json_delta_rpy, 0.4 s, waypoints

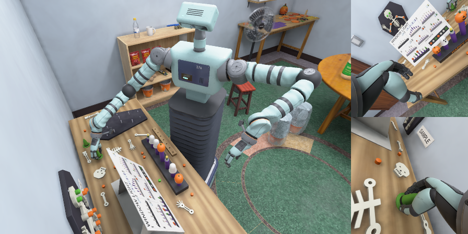R 559 -391 28, 0 -1 -100, 98 22 0, 24, tips 13 21 105, 20 58 105, 5 58 105. L 417 347 251, 0 0 -100, -91 42 0, 45, tips 13 -10 104, 20 -68 106, 5 -68 105. Base. Camera 994 382 957, -67 -37 -65, -47 88 -2

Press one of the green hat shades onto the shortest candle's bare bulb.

{"right": {"position": {"x": -39.5, "y": 34.4, "z": 47.2}, "rotation": {"roll": 0.0, "pitch": 0.1, "yaw": 0.0}, "grip": 0.27, "thumb": {"thumb_x": -0.1, "thumb_y": 1.1, "thumb_z": -0.1}, "index": {"index_x": -0.1, "index_y": -0.2, "index_z": -0.1}, "middle": {"middle_x": 0.0, "middle_y": -1.5, "middle_z": -0.1}}, "left": {"position": {"x": -0.3, "y": 0.1, "z": 0.1}, "thumb": {"thumb_x": 0.2, "thumb_y": 0.4, "thumb_z": 0.2}, "index": {"index_x": 0.0, "index_y": 0.5, "index_z": 0.1}, "middle": {"middle_x": -0.2, "middle_y": 0.0, "middle_z": 0.1}}, "base": {"forward": 0.0, "left": -0.2, "turn_left": 0.0}}
